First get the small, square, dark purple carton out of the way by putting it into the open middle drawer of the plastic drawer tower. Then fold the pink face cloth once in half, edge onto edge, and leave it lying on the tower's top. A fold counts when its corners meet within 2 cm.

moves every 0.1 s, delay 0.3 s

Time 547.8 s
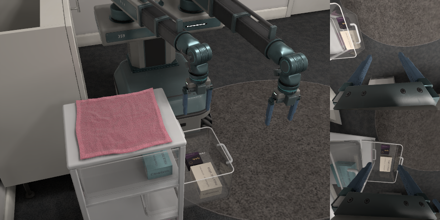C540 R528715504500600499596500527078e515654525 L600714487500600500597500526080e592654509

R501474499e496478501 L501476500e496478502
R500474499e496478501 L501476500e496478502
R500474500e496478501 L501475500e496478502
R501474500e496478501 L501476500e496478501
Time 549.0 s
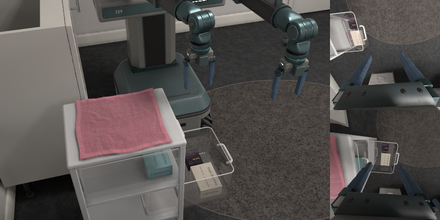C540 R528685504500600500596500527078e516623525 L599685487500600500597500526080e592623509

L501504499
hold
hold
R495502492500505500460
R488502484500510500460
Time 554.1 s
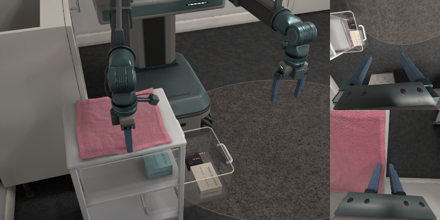C540 R472692432500600501522501402022e470631456 L600691486500600500597500526080e593631509

hold
hold
R501503499499500500494
hold
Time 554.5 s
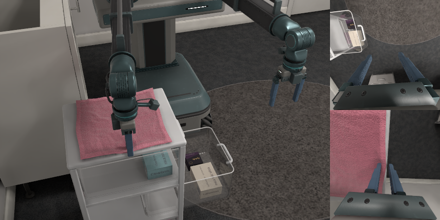C540 R472694432499600501522501402022e470632455 L599693487500600500597500526080e592632509

hold
hold
R501503498499500500494
hold
R501503497499500500496
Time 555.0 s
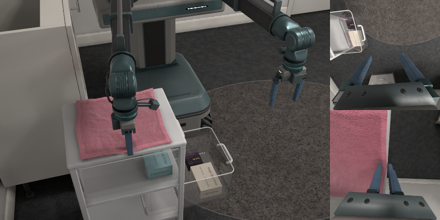C540 R472694432499600501522501402017e470632455 L599693487500600500597500526080e592632509

hold
R501503498499500500497
hold
hold
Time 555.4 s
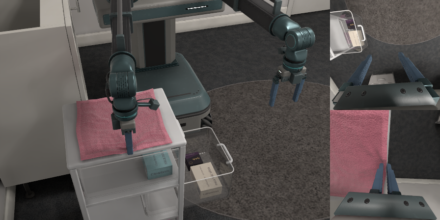C540 R472694432499600501522501402010e470632455 L599693487500600500597500526080e592632509

L501506499
R501504498500500500497
hold
hold
R501503498 L501505499
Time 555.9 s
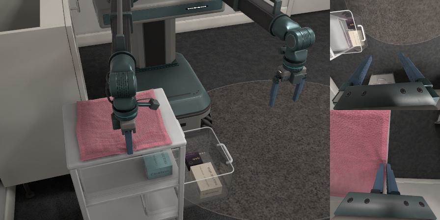C540 R472694432499600501522501402007e470632456 L599693487500600500597500526080e592632509

R501500498 L501502499
R501497498499500500504e496494503 L501499499e496494502
R500497499e495494503 L501499499e496494502
R500499500500500500504
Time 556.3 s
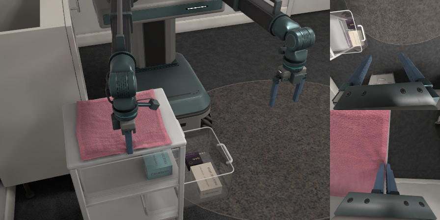C540 R472694432499600501522501402005e470632455 L600693487500600500597500526080e592632509

hold
hold
hold
hold
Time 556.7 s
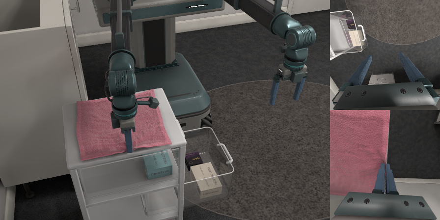C540 R472692432500600501522501402003e470630456 L600692486500600500597500526080e593630509

hold
R501501500495500499500
R501500501490500498500
R500498505486500497500
R500496507484500496500
R499493510482500496500
R498490512482500496500
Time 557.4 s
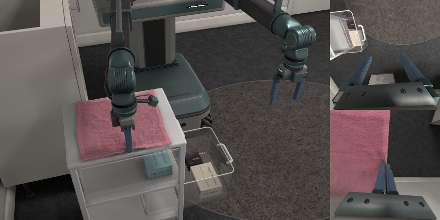C540 R472692432502600491522491403003e468630465 L600692486500600500597500526080e593630509

R497488516483500496500
R496486520483500497500
R495485528484500497500
R494487535487500497500
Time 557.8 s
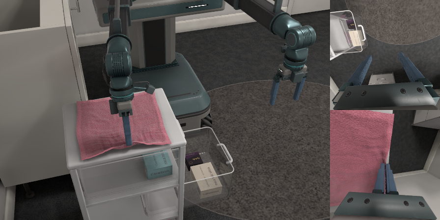C540 R472689436507595469521468408003e465630480 L600692486500600500597500526080e593630509

R493490540491500498500
R492494541495500499500
R492498541498500500500
R491500541499500500500
